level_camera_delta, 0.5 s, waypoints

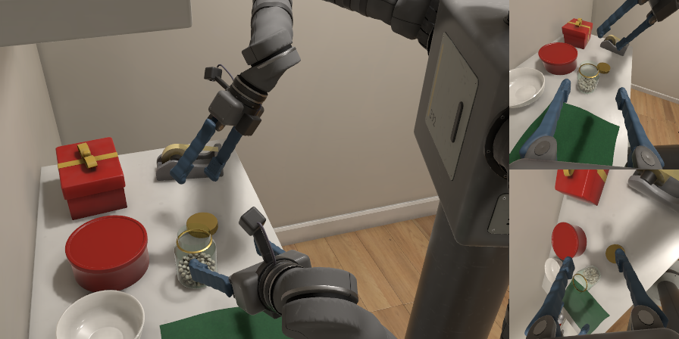R -106 551 780, -53 83 -17, 50 48 72, 86. L -38 568 575, -44 47 77, 87 0 49, 95. Camera 687, 0 57 82, 100 0 0

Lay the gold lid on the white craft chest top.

R500486500498500507500 L500500500500500500500
